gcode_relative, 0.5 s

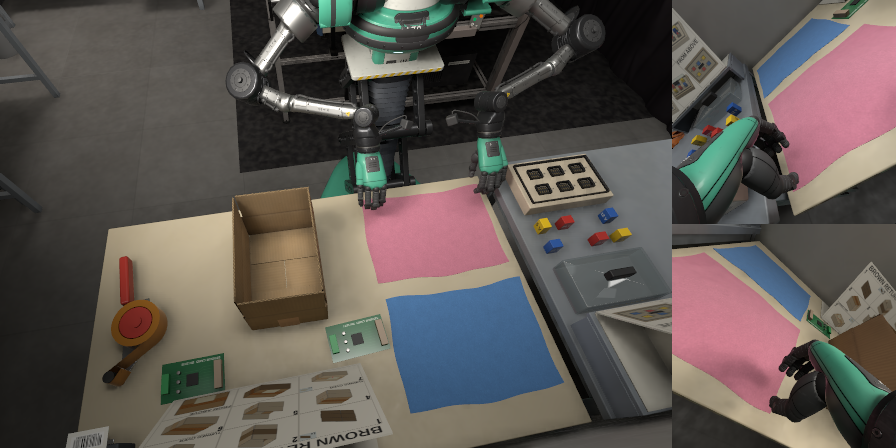R 415 -145 865, 0 -1 -100, 100 -1 0, 39, tips 15 20 124, 21 74 125, 4 74 125, -12 75 122, -28 77 109. L 415 149 861, 0 1 -100, -100 0 0, 39, tips 15 -19 124, 21 -74 125, 4 -74 125, -12 -74 122, -27 -76 109. Base. Camera 983 -354 1711, -50 9 -86, 17 99 0

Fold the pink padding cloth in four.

T1 G91 G1 X-0.7 Y-0.3 Z-27.9 A-0.6 B-0.1 C0.1 S39.6
T2 G91 G1 X-0.8 Y0.0 Z-28.0 A0.0 B0.0 C0.0 S39.7
